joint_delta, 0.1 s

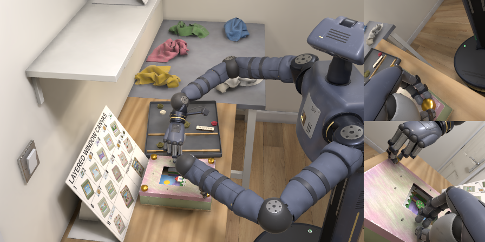R joints 70 42 -80 87 113 -44 -51, 567 -77 86, 7 26 -96, 21 94 27, 3, tips 15 38 124, 24 56 125, 6 56 126, -10 40 66, -21 39 60. L joints 73 36 -79 87 113 -82 -80, 478 105 85, 1 0 -100, 60 80 0, 15, tips 16 -31 124, 22 -62 125, 3 -60 124, -10 -42 56, -22 -41 51. Torso joints 658. Base. Camera 624 1170 1165, -5 -81 -59, -100 7 -2

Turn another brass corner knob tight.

R488497498489502500486520t498480503i500500500m500500500r500500500l500500500 L501490500486504489489485t501464483i499520492m502515493r499499499l500500500
